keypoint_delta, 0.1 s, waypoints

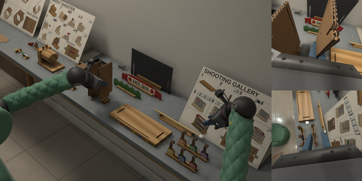R 336 915 1080, -38 75 54, 66 -19 72, 29. L -112 1000 1440, 55 57 60, 73 0 -68, 5. Base. Camera 1124, 3 58 81, 100 -4 0

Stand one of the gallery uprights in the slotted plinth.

R501501499499498501499498501 L516479484497501504505501497 B499500500
